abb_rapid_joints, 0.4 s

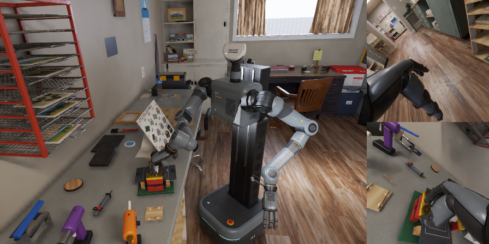R joints 62 0 -56 62 14 -104 103, 633 66 868, 1 0 -100, 72 -70 1, 31, tips 17 23 123, 26 71 125, 6 71 124, -13 40 66. L joints -52 37 -9 116 -21 -43 84, 241 435 634, 0 0 -100, -71 -70 0, 96, tips 17 13 122, 29 -106 123, 6 -107 125, -18 -107 121. Torso joints 605. Base. Camera 1057 925 1568, -51 -76 -41, -82 57 -4
T_ROB_R: MoveAbsJ [61.6,-0.5,-55.6,62.3,14.2,-104.2,102.5], vmax, fine, tool0;
T_ROB_R: g_MoveTo 31.5;
T_ROB_R: Set_thumb [16.8,23.1,123.3];
T_ROB_R: Set_index [25.7,71.0,124.6];
T_ROB_R: Set_middle [5.6,71.1,124.4];
T_ROB_R: Set_ring [-13.1,40.2,66.1];
T_ROB_L: MoveAbsJ [-52.2,36.7,-9.5,115.9,-20.9,-42.8,83.7], vmax, fine, tool0;
T_ROB_L: g_MoveTo 96.0;
T_ROB_L: Set_thumb [16.9,12.7,121.9];
T_ROB_L: Set_index [29.1,-106.0,123.5];
T_ROB_L: Set_middle [5.6,-106.9,124.6];
T_ROB_L: Set_ring [-18.0,-107.0,121.0];
Set_torso [604.5];
Set_base [0.0,0.0,0.0];

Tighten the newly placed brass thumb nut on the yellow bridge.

T_ROB_R: MoveAbsJ [55.8,14.4,-57.9,82.9,19.9,-85.3,71.6], vmax, fine, tool0;
T_ROB_R: g_MoveTo 31.6;
T_ROB_R: Set_thumb [16.7,23.4,123.3];
T_ROB_R: Set_index [26.1,71.4,124.8];
T_ROB_R: Set_middle [5.6,71.2,124.4];
T_ROB_R: Set_ring [-13.2,40.3,66.3];
T_ROB_L: MoveAbsJ [-52.2,36.7,-9.4,115.8,-20.8,-42.7,83.7], vmax, fine, tool0;
